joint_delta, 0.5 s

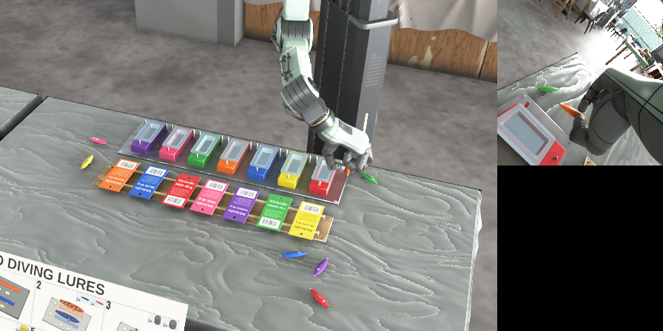R joints -66 2 99 40 -92 -81, 119 418 78, -2 8 -100, -87 49 6, 3, tips 22 39 128, 24 68 131, 8 54 77, -14 52 68. Torso joints 785. Base. Camera 875 1496 1113, -32 -72 -62, -92 39 2

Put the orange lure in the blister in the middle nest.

R716391611515467335498t500504498i501495497m500500500r500500500
